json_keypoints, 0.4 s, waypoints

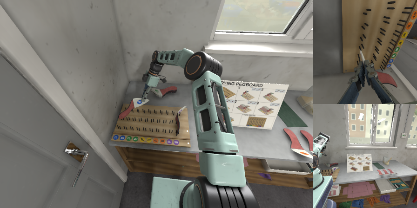R 570 288 144, -31 34 -89, -90 -42 15, 3. Base. Head 6 49. Camera -2 143 757, 66 7 -75, 10 -99 0
{"arm": {"points": [606.6, 247.1, 250.3, 580.0, 292.5, 141.9, 559.5, 283.1, 145.4]}, "base": [0.0, 0.0, 0.000], "head": [0.101, 0.852]}

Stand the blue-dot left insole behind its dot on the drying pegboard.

{"arm": {"points": [590.5, 366.3, 251.1, 571.9, 406.5, 139.1, 558.9, 391.4, 137.6]}, "base": [0.0, -0.1, 0.000], "head": [0.098, 0.850]}
